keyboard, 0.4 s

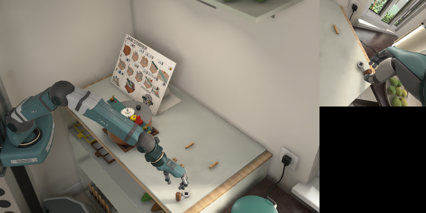R 19 1171 923, -1 100 1, 93 1 -37, 34, tips 16 22 125, 24 71 125, 6 71 126. Base. Camera 1270, -2 64 77, 100 4 0

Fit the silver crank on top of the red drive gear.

> d6 f4 s14 e1 x1
